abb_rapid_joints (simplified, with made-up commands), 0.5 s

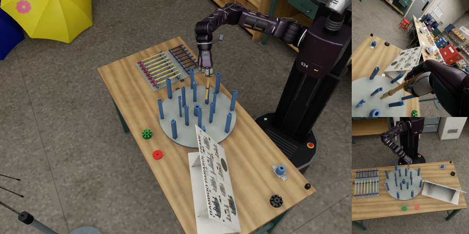R joints 120 63 -105 76 119 -73 -32, 529 -324 367, 0 1 -100, 72 69 0, 2, tips 13 32 104, 20 50 105, 5 44 105, -9 36 47, -18 35 43. Torso joints 662. Base. Camera 1279 222 1310, -40 -43 -81, -67 74 -6
MoveAbsJ [119.9,63.1,-104.6,75.8,119.4,-73.3,-31.9], v10, fine, tool0;
g_MoveTo 2.2;
Set_thumb [12.7,32.2,103.9];
Set_index [20.4,50.2,105.4];
Set_middle [5.2,43.9,104.5];
Set_ring [-8.8,35.9,47.1];
Set_little [-18.5,35.5,42.7];
Set_torso [661.8];
Set_base [0.0,0.0,0.0];

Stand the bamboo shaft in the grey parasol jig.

MoveAbsJ [109.2,69.0,-104.5,73.8,118.7,-66.1,-40.6], v200, fine, tool0;
g_MoveTo 0.4;
Set_thumb [14.8,38.3,101.8];
Set_index [18.4,43.4,102.3];
Set_middle [5.2,44.8,105.5];
Set_ring [-9.0,36.1,47.0];
Set_little [-18.2,35.5,42.7];
Set_base [-0.1,0.2,0.0];
